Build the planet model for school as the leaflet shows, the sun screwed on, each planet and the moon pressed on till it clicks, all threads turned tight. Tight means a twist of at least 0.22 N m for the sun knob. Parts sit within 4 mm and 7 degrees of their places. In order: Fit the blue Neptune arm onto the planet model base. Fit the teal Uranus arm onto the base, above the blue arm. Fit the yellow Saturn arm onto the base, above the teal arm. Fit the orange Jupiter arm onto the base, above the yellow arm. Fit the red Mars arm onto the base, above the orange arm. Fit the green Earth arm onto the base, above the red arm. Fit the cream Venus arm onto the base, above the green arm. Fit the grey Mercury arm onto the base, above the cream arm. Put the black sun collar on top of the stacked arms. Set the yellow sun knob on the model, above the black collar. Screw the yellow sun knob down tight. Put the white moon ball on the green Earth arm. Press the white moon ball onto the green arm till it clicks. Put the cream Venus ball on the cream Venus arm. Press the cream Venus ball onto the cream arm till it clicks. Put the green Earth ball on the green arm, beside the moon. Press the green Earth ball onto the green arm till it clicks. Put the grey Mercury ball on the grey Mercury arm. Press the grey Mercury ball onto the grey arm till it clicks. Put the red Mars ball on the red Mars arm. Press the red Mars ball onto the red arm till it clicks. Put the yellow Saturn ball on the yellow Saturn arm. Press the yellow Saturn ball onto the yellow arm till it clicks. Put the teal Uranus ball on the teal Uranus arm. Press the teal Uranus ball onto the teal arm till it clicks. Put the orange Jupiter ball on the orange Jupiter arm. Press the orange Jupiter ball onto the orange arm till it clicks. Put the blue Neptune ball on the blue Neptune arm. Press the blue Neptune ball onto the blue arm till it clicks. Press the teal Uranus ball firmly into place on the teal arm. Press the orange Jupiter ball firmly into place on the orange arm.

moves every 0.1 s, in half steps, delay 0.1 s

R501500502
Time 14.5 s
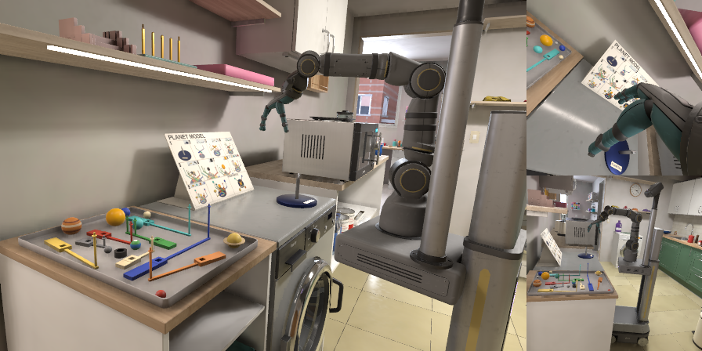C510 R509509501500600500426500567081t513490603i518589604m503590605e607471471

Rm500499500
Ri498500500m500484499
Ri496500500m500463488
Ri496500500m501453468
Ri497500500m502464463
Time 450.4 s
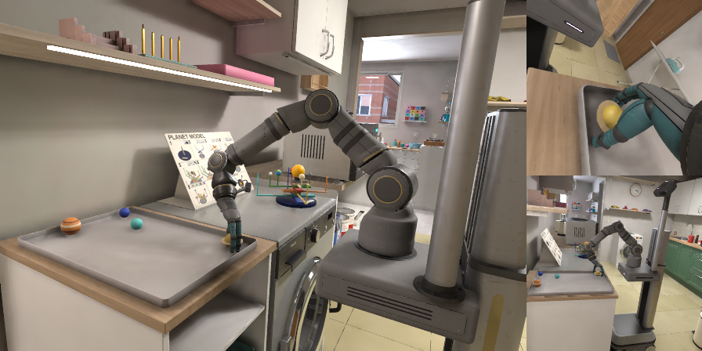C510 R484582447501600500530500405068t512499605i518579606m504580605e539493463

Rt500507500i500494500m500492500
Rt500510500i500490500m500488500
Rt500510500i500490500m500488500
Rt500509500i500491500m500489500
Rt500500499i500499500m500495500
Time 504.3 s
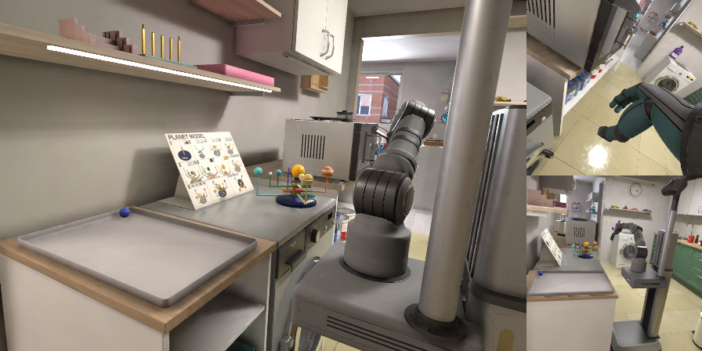C510 R619542561474596513550502587038t512514604i518565605m504565605e595498456

B500513500
B499520500
B499526500
B499533500
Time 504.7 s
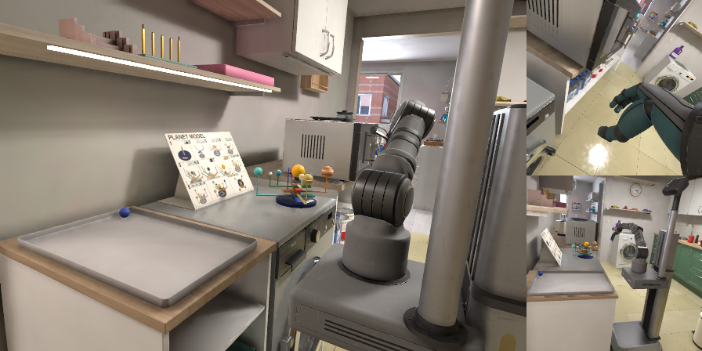C510 R616542556474596513550502587038t512514604i518565605m504565605e592498449

B500539500
B499545500
B499551500
B499556500
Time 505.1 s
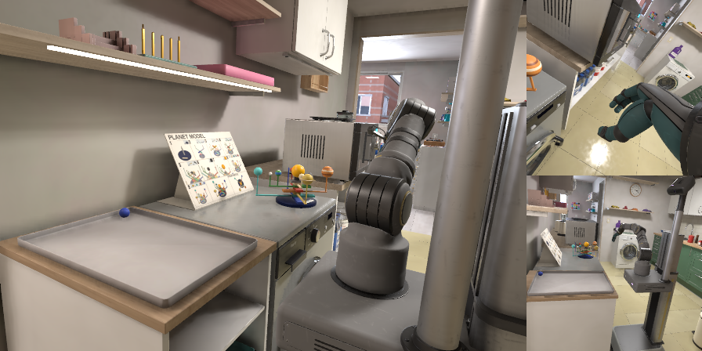C510 R608542541474596513550502587038t512514604i518565605m504565605e584498433

R497498497 B499561500
B498565500
B498568500
B498571500
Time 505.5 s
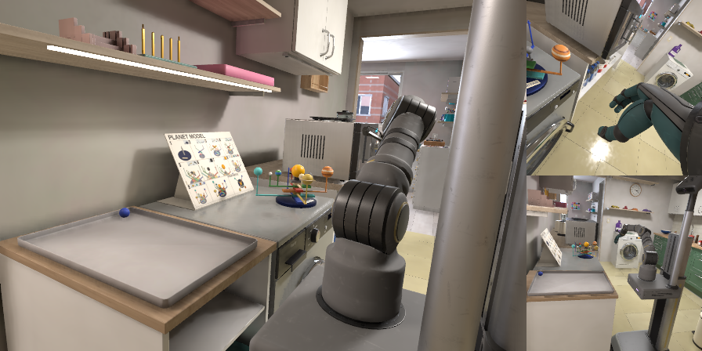C510 R597542518474596513550502587038t512514604i518565605m504565605e572498410

B499574500
B498576500
B498577500
B498577500
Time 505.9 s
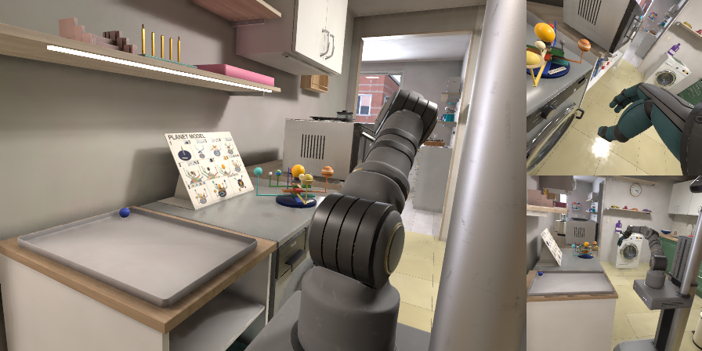C510 R583542491474596513550502587038t512514604i518565605m504565605e558498382

B499577500
B499576500
B498575500
B498573500
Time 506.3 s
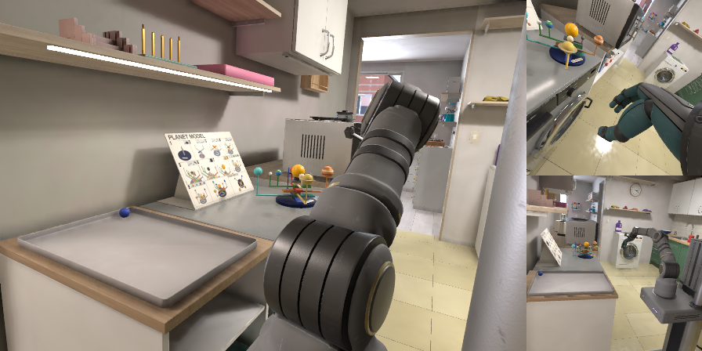C510 R568542463474596513550502587038t512514604i518565605m504565605e543498354

B498571500
B499567500
B499563500
B499559499
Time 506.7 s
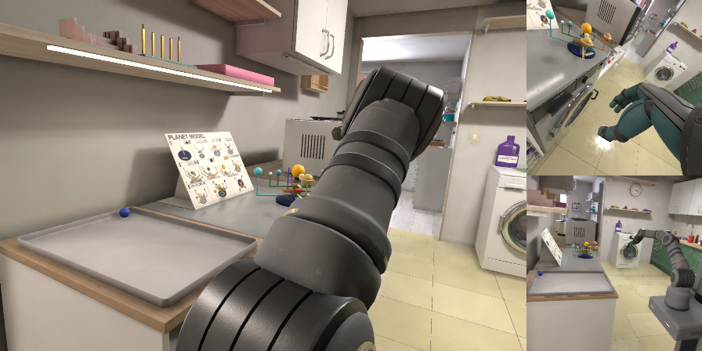C510 R555541437474596513550501587038t512514604i518565605m504565605e531498330

B499554499
B499549500
B499543500
B499537500
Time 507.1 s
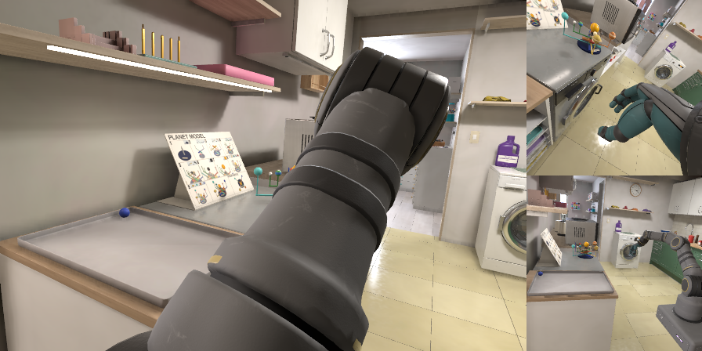C510 R546542418474596513550501587038t512514604i518565605m504565605e521498311

B499531500
B499525500
B500518500
B500510500
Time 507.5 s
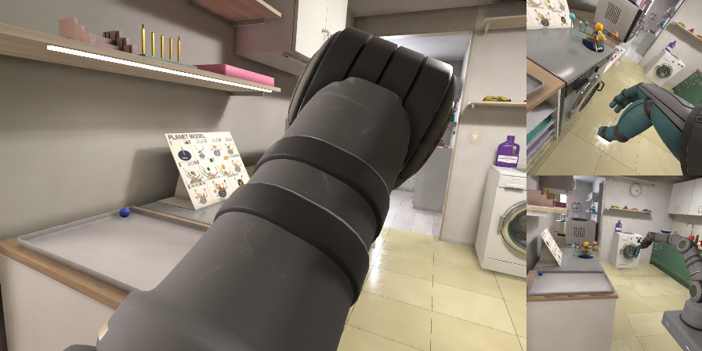C510 R540541407474596513550501587038t512514604i518565605m504565605e516498302

hold
B505500500
B512499500
B521499500
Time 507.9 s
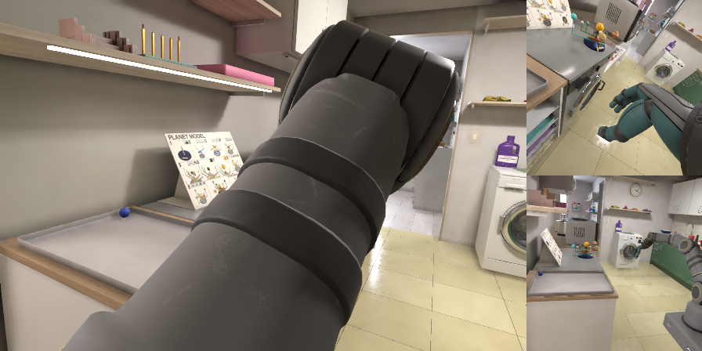C510 R539542406474596513550502587038t512514604i518565605m504565605e514498302

B528499500
B536498500
B543498500
B550498500
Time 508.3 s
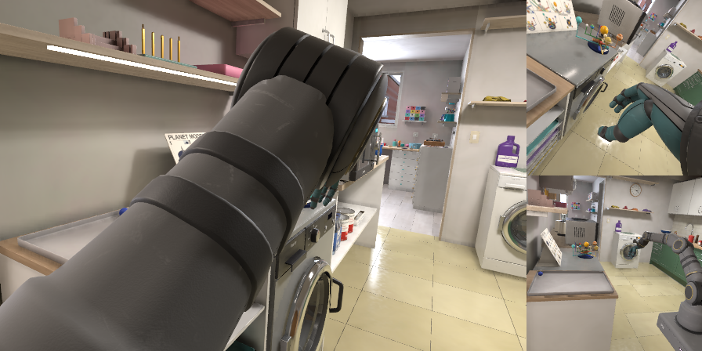C510 R528542412474596513550502587038t512514604i518565605m504565605e502498309

B556498500
B561497499
B565497499
B569497499
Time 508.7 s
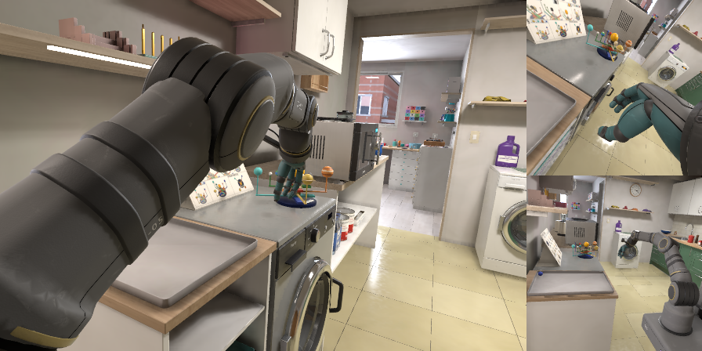C510 R508542424474596513550502587038t512514604i518565605m504565605e481498322

B572497500
B574497500
B575496500
B576496499
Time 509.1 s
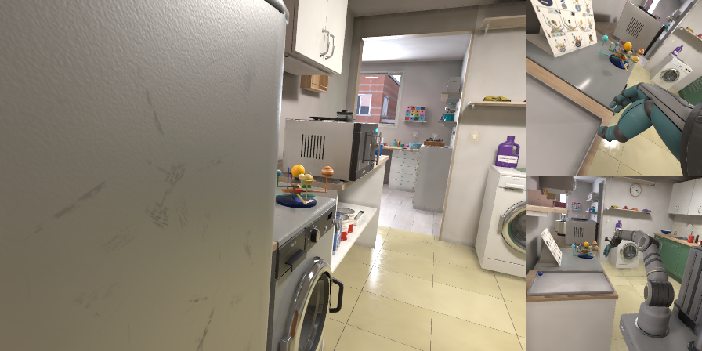C510 R482542440474596513550502587038t512514604i518565605m504565605e455498337

B576497499
B574497500
B571497500
B568497500
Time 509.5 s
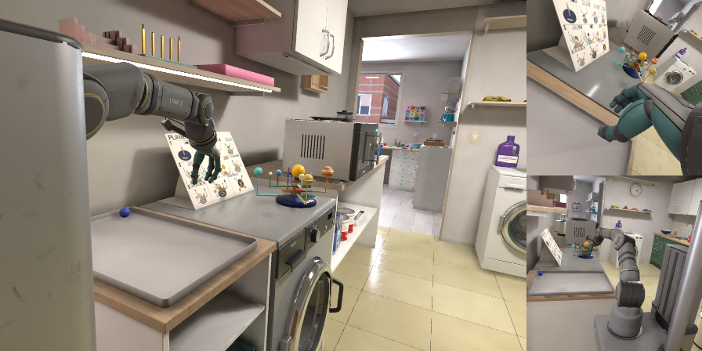C510 R456542456475596513550502587038t512514604i518565605m504565605e429498353

B564497499
B559497499
B553498500
B547498500
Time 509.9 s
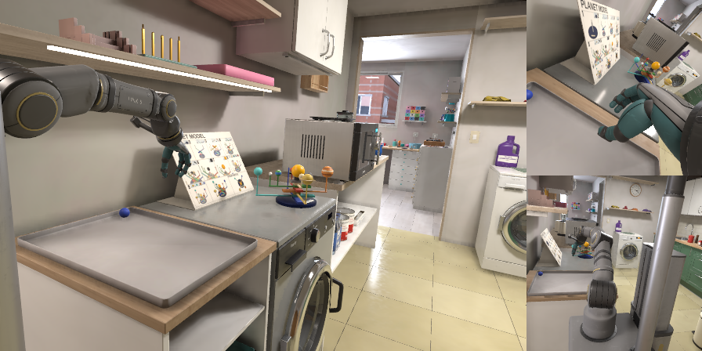C510 R434542469475596513550502586038t512514604i518565605m504565605e408498366

B541498500
B534498500
B526499500
B518499500
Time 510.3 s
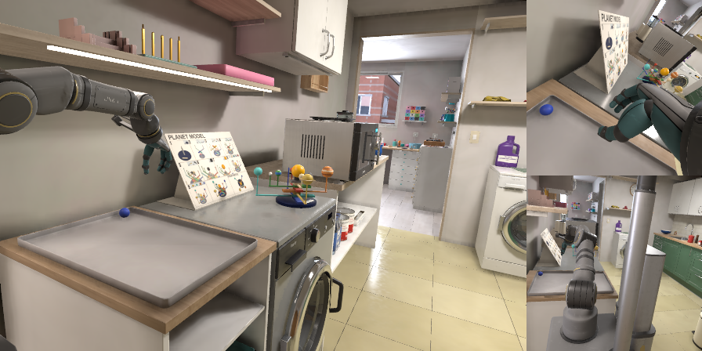C510 R421542478475596513550502586038t512514604i518565605m504565605e396498373

B509500500
hold
hold
hold
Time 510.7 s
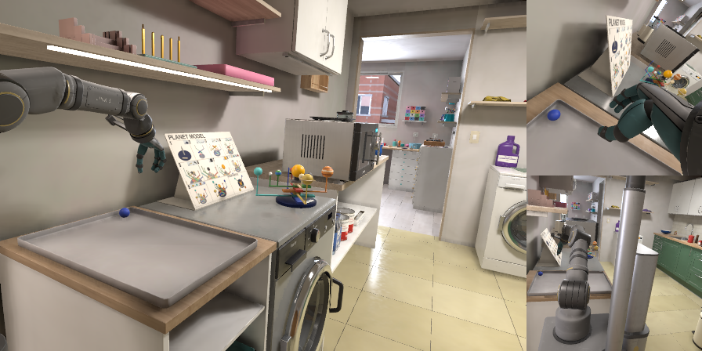C510 R418542479475596513550502586038t512514604i518565605m504565605e394498375

hold
R489510505
R478522512t500498500i500501500m500501500
R457546526502502501500
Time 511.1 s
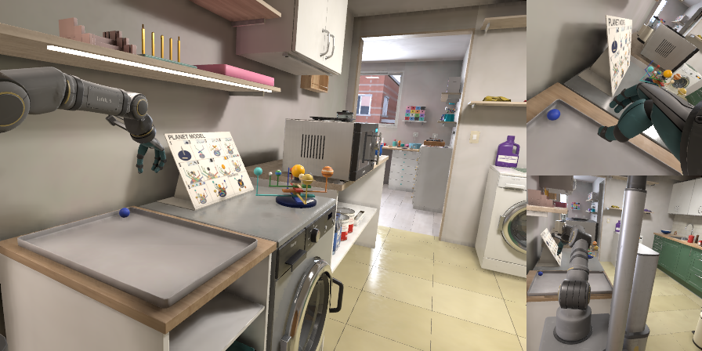C510 R417543480474596513550502586038t512514604i518565605m504565605e394498375

R438568539503504503500i500502500m500501500
R419592553505504505500m500501500
R408606560505506505500t501499500m500501500
R410608557505504505500
